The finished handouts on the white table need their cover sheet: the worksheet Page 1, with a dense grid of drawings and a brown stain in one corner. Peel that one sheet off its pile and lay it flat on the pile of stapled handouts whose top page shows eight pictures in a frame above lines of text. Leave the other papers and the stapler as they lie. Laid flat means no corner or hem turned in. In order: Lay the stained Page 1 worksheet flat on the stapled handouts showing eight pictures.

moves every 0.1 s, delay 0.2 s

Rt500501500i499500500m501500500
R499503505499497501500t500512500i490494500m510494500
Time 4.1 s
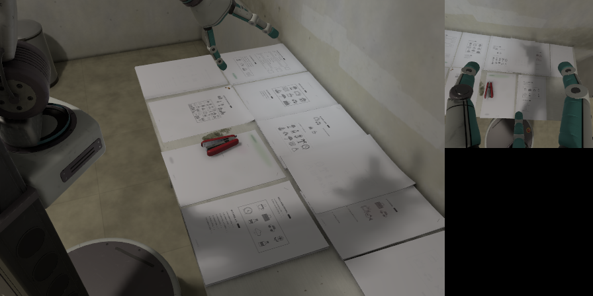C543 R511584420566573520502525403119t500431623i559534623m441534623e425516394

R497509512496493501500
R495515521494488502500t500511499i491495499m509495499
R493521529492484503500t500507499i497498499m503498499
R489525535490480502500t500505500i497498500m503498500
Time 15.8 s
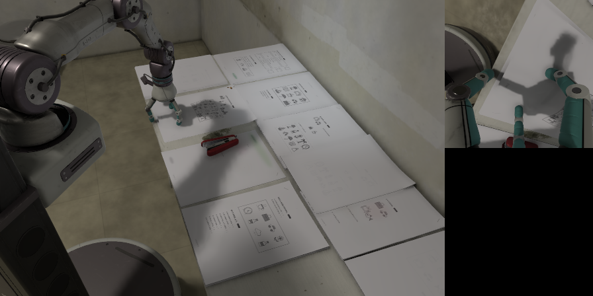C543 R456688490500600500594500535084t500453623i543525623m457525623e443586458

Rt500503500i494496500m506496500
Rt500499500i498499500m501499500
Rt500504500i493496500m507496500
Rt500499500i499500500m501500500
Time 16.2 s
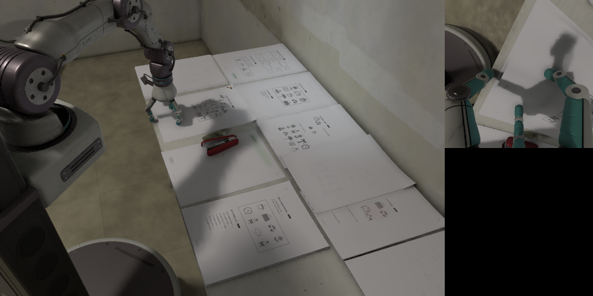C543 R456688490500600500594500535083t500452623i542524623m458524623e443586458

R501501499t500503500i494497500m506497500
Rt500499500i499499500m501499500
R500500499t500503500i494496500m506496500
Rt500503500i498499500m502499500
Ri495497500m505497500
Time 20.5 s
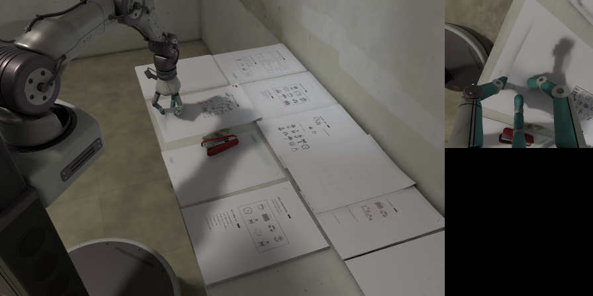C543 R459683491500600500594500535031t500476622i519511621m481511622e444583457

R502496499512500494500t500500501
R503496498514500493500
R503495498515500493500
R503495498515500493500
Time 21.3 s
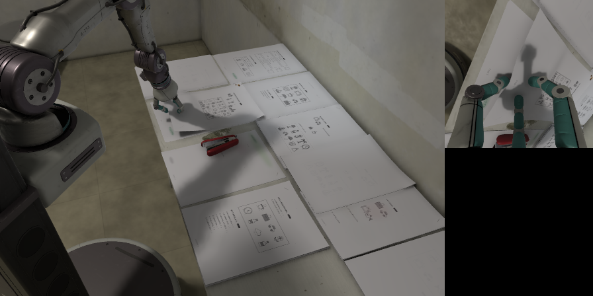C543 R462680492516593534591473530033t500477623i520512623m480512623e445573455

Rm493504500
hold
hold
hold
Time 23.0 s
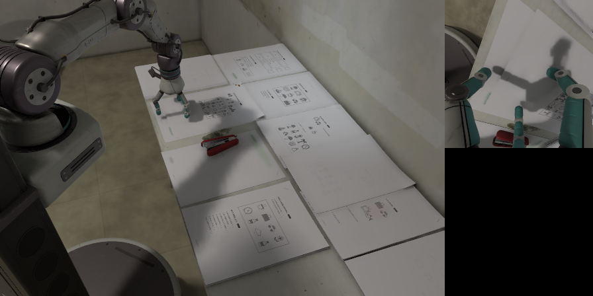C543 R462684495501600502594499534090t500448623i545526624m456526623e445587457

hold
R501501500
R500503500500501500500
R500504499
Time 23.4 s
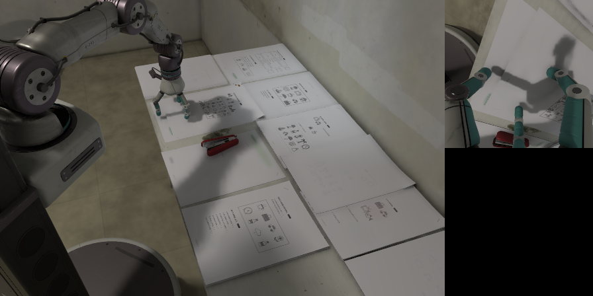C543 R462685495500600500594500534090t500448623i545526624m456526623e445589457

R500504499
R501504499
R500503500
R500502499
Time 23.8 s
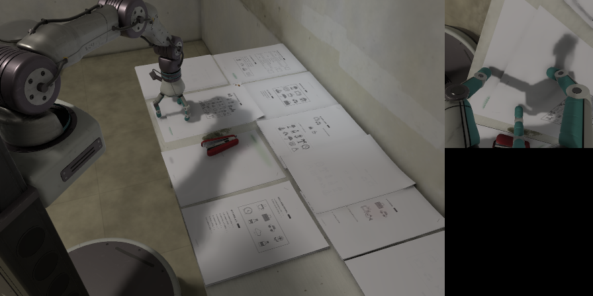C543 R462687495500600500594500533090t500448623i545526624m456526623e445591457

R500501499
hold
R500501499
hold
hold
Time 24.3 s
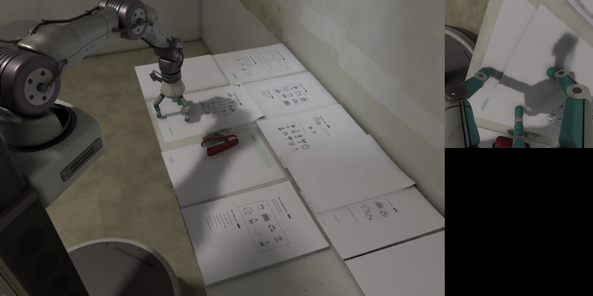C543 R462688495500600500594500533090t500448623i545526623m456526623e445592457

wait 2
Rt500505500i497498500m504498500
Rt500509500i492495500m509495500
R501500499t500505500i496498500m504498500
Rt500498500i499500500m502499500
Rt500501500i495497500m505497500
Rt500499500i498499500m501500500
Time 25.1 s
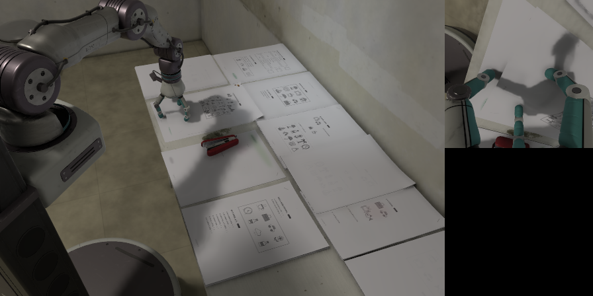C543 R462688495500600500594500533080t500455623i542524623m459524623e445592457

Rt500501500i495497500m505497500
R500501499i499499500m500500501
Rt500501500i497498500m503498500
Rt500505500i492496500m508495500
R501500499t500501500i498499500m503499500
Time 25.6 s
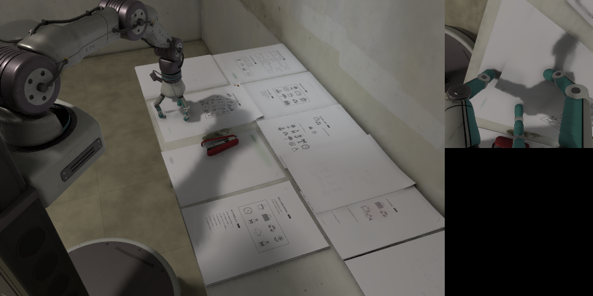C543 R462688495500600500594500533079t500454623i541523623m460523623e445592457

Rt500504500i493496500m508496500
Rt500501500i498499500m503498500
Rt500505500i493496500m508496500
R500501499t500502500i497499500m503498500
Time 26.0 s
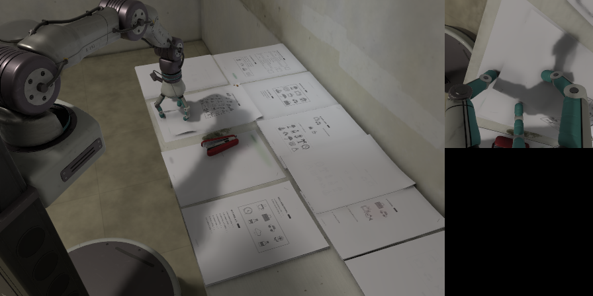C543 R462688495500600500594500534072t500457623i537521623m463521623e445592457

Rt500506499i492496499m508496499
R500500499t500499500i501500500m499500500
hold
Rm498501501
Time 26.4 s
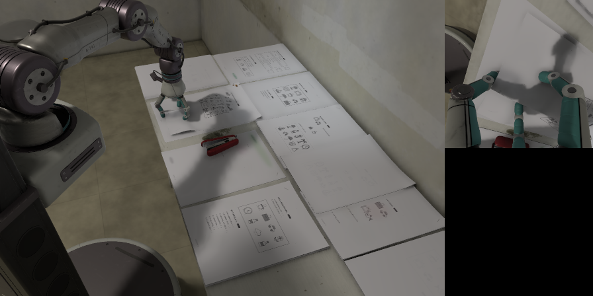C543 R462688495500600500594500534064t500461623i533519623m466520622e445592457

R500501499i503501500m498501501
hold
Ri502501501
Rm498501501
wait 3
R503501499m497502501
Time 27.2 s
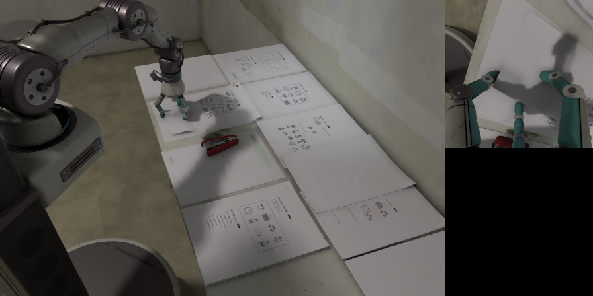C543 R462688495500600500594500534068t500459623i536521624m465520623e445592457

R505500500
R507498501502500499500i500500499
R509496503505500498500
R509494503510500495500m499501500
R508493502514500493500t500498500i501500500m500500499
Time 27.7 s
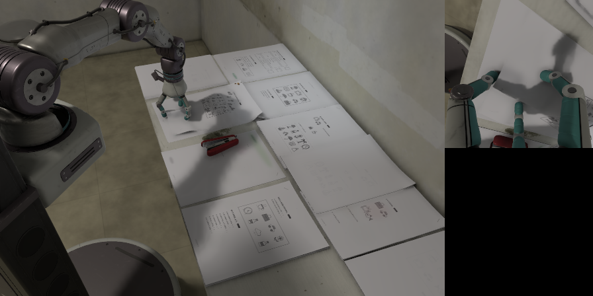C543 R464688496501600501594499534070t500459623i537521624m464521624e446592456

R506492501516500491500
R505492501517500491500
R505493500517500491500
R504494499515500492500
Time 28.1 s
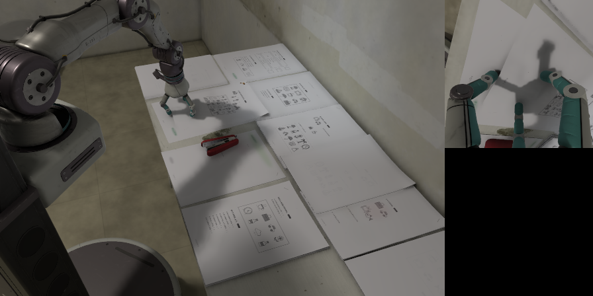C543 R467685498510598520593484532071t500458623i536521623m463521623e447583455

R502496499510500495500
R501498499
hold
hold
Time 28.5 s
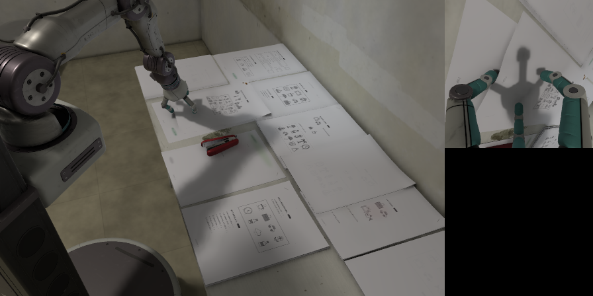C543 R469683498520590539591468527072t500457623i537521623m463521623e447579455

Rt500502500i497498500m503498500
R500499499501500500500t500506499i492495499m508495499
Rt500505500i496498500m504498500
R500499499501500499500i496498500m504498500
R500499499502500499500t500507499i492495499m508495499
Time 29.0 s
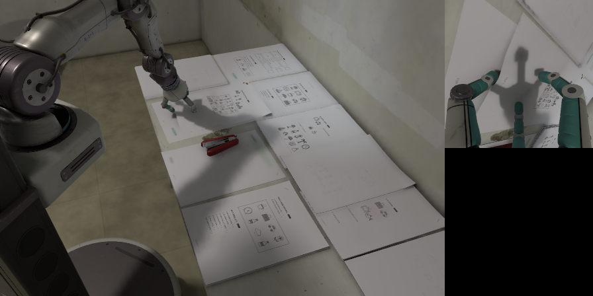C543 R469682498521589540591467526063t500461623i533519623m467519623e447579455

Rt500505500i496498500m504498500
R499498499t500505500
R499497499t500503500i497498500m504498500
R500496499t500503500i498499500m502499500
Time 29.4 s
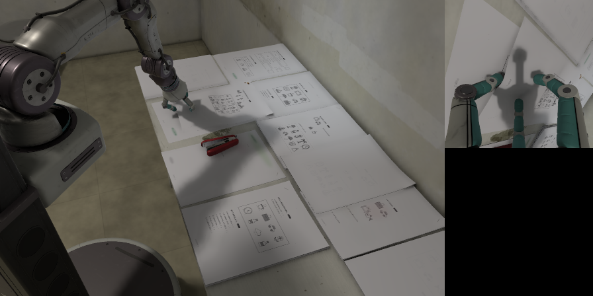C543 R469682498522588541590466526051t500467623i527516622m472516623e447579455

R500496499i496498500m504498500
R500496499t500504500
R500495499t500502500i497498500m503498500
R501495500t500506499i493496498m508496498
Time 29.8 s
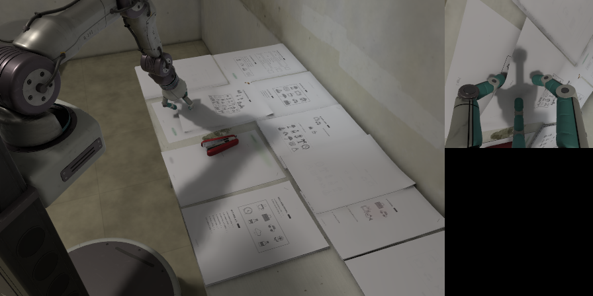C543 R469681498522588542590466526045t500470623i525514623m475514623e447578455

R501495500t500504500i497498500m503498500
R502496500i497498501m503498501
R502497499t500503501
R501498499t500501500i499499500m501499500
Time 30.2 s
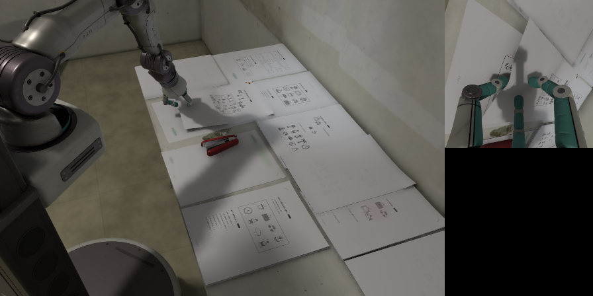C543 R469679498522588542590466526034t500475622i520512622m480512622e447576454

Rt500505498i494496497m507496497
Rt500501499i498499499m503498499
Rt500504499i494497498m506497498
Rt500506498i492496497m508496497
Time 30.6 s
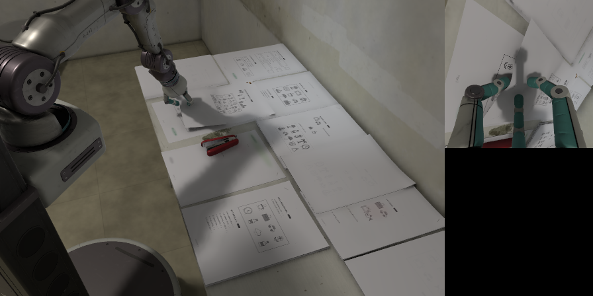C543 R469679499522588541590466526027t500478622i517510622m483510622e447575454

Rt500507498i491495496m508495496
Rt500497502i505503503m495503503
Rt500495503i508505504m492505504
hold
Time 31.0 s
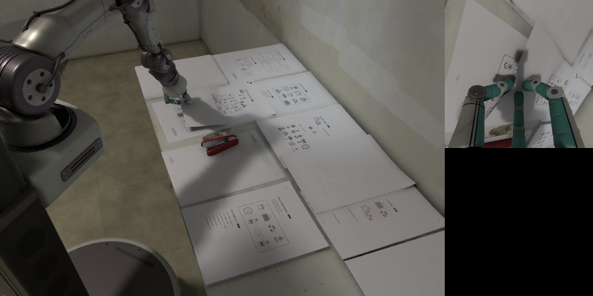C543 R469679499522588541590466526012t500484620i510506619m490506619e447576454

hold
hold
hold
hold
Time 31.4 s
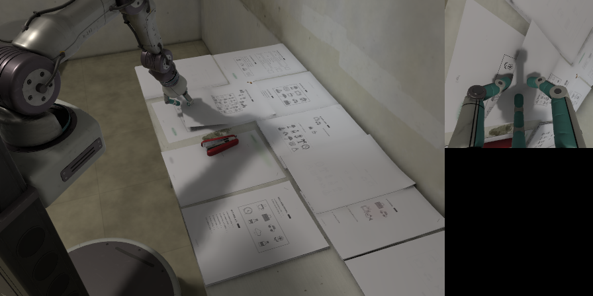C543 R469679499522588541590466526029t500479623i519511623m482511623e447576454

R501499499t500501500i499500500m501499500
R502498500499500500500
R502496500499500501500t500504499i495497498m505497498
R502494500498500501500t500504500i496498500m503498500
R502493500498500501500t500503499i496498499m504498499
R503493501497500501500t500503501i498499501m502499501
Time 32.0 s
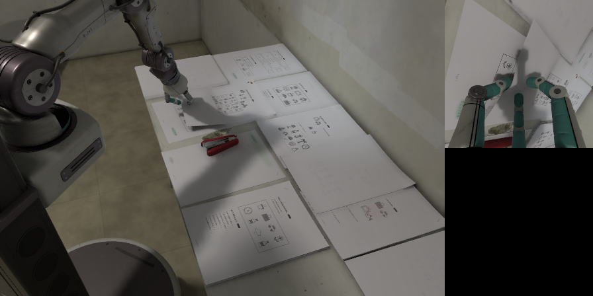C543 R470678499521589540591467526024t500481623i516509622m484509623e447575454

R504493501496500502500t500503499i497498499m503498499
R504492501496500502500t500503501i498499501m502499501
R504492501496500502500t500503499i497498499m504498499
R504492501496500502500t500504501i497499501m503498501
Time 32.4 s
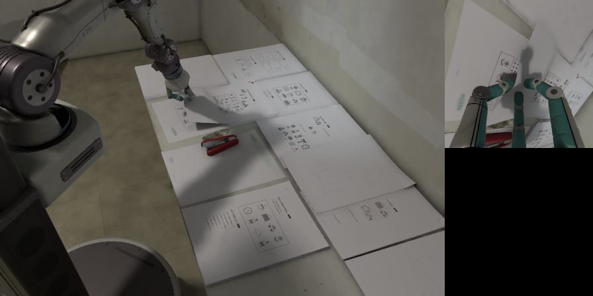C543 R471675499519592535591470528017t500485623i513508622m487507623e447573454

R504492501496500502500t500505500i496498500m504498500
R504493501496500502500m504498500
R503494500496500502500t500505500i496498500m505497500
R503494500496500502500t500505500i496498500
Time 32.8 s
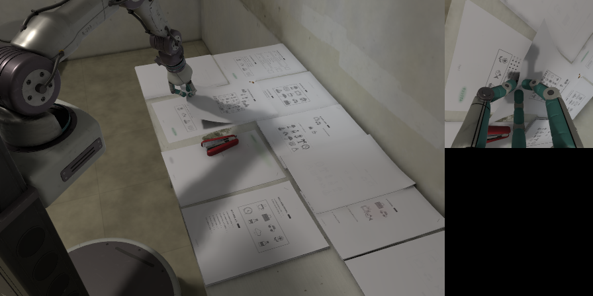C543 R472672500516594530592475530009t500489623i510506623m490505623e447572453

R503494501497500502500t500505500i496498500m505497500
R503495500497500502500t500506500i496497500m505497500
R503496500497500502500t500507499i495497500m506496499
R503496500497500502500t500503498i495497499m509495501
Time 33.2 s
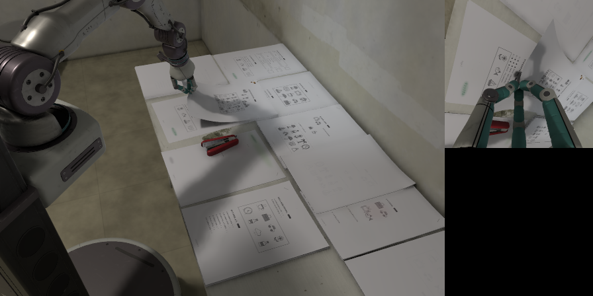C543 R473670501513596524593479531002t500493624i507504624m493504624e448572453

R502496500i492496502
R502497500498500501500t500508497i491495500m507496495
R502497500498500501500t500511496i492495494m510494491
R502497500498500501500i492495491
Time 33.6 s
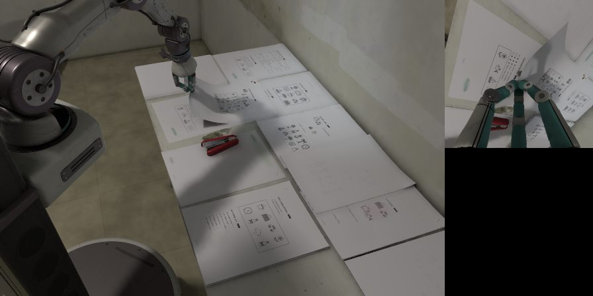C543 R474668501511597520593482532000t500492625i505503628m495503629e448573453

Rt500509496i492495491m511494493
Ri491495493m511493495
Rt500501499i497498498m503498497
hold
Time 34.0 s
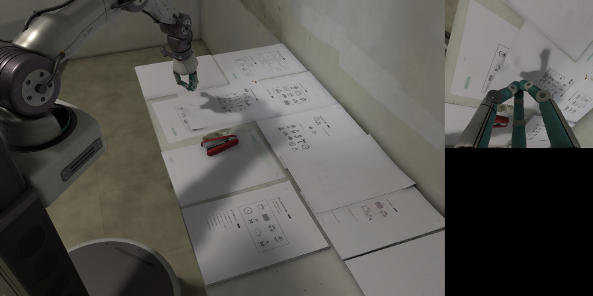C543 R475667501510598518593484532000t500496624i506503625m495503627e449574453

hold
Rt500502499i495497498
Rt500503499i494497497m506497497
Rt500504498
hold
Rt500503499i495497497m505497497
Rt500503499
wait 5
Rt500502498
hold
Rt500503498
Rt500504498i494496496m506496496
Ri493496496m507496496
hold
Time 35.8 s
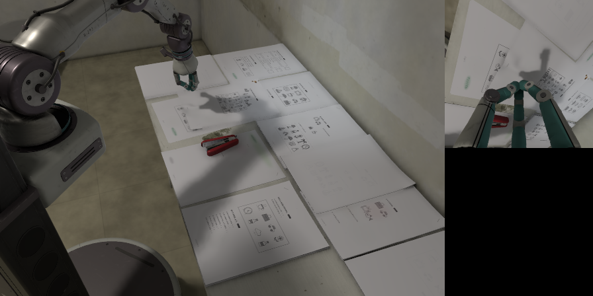C543 R475667501510598518593484532000t500495623i506503625m494503625e449574453

Rt500505498i493496496m507496496
hold
Rt500504498
Ri494496496m506496496
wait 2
Ri493496496m507496496
R501501499501499499500t500502498i495497496m505497496
R503505500502496498500t500490500i506504499m494503499
R505508501503493496500t500478500i519511499m481511499
R506508501504492495500t500475500i523514499m477514499
R505508501504492495500t500479500
R505508502504492495500t500489500
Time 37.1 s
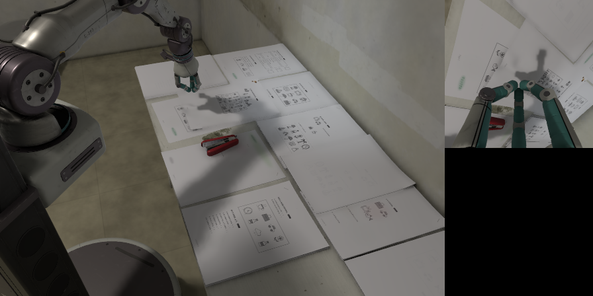C543 R476670502512597521591480537011t500487623i510506624m490506624e449575453

R506508502504492495500
R506508501504492494500t500499500i501501500
R506508501504492494500
R506508501503492494500t500501500m501500500
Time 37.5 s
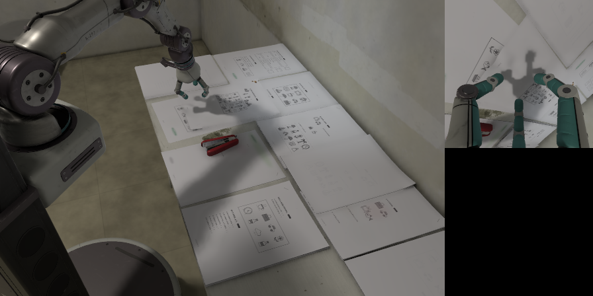C543 R478673503517594528584471546053t500467623i529517623m471517623e450577453

R506508502503493494500
R506508502503493494500
R505509501503493494500
R504509501503493494500
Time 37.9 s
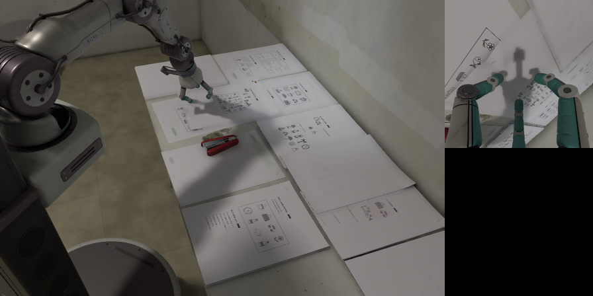C543 R481677504521591535575462554053t500467623i529517623m471517623e451580453

R503509500503494495500
R502509500502496496500
R498508497501497498500
R493503495
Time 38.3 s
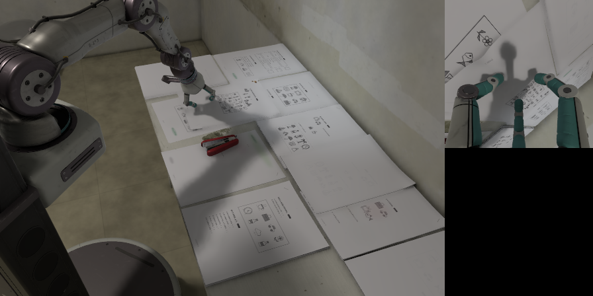C543 R483681505525588541565453559052t500468623i529517623m471516623e452584453

R488500492501500500500
R486499491501500501500
R485500490
R485500490
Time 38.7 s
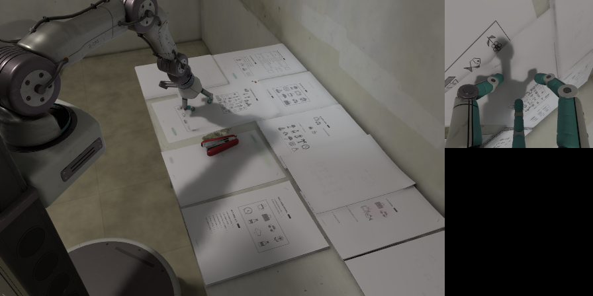C543 R480683504526587543563451560052t500468623i529517623m471516623e451585453

R488499492501500501500
hold
hold
hold
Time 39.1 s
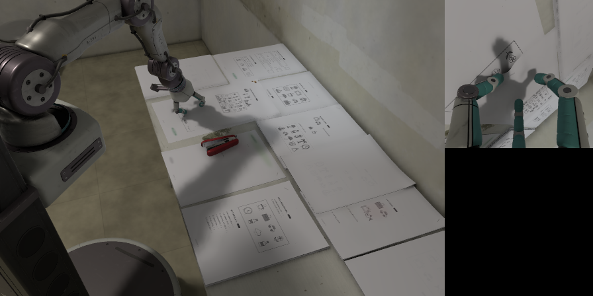C543 R474683500525586544563451560052t500468623i529517623m471516623e449582454

R500493505501499500500
R500487513502499499500
R503486523504499499500
R506489533505499498500
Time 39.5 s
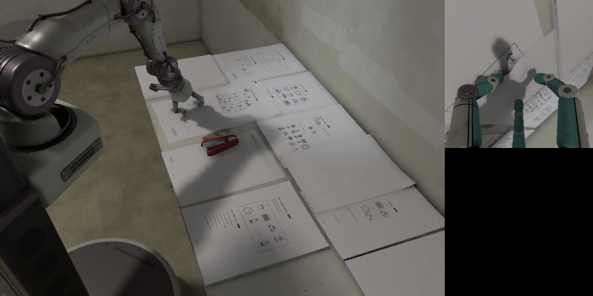C543 R474682501525586544563451560052t500468623i529517623m471516623e449581454

R507494538505498498500
R507499539505498498500
R507504537505499498500
R506507532504499499500
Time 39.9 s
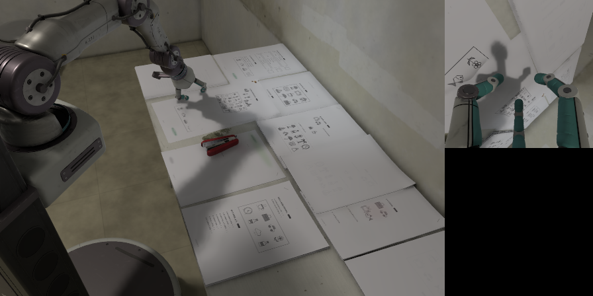C543 R476678514525583550561446558052t500468623i529517623m471516623e447584456

R504509522503499499500
R502510513
R501507506
hold
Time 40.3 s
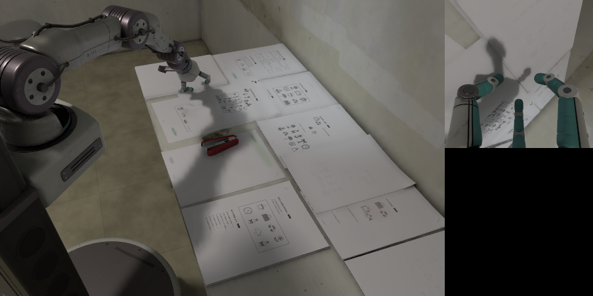C543 R478681528526580554559442557052t500468623i529517623m471516623e445599456

hold
hold
hold
hold
R500500499
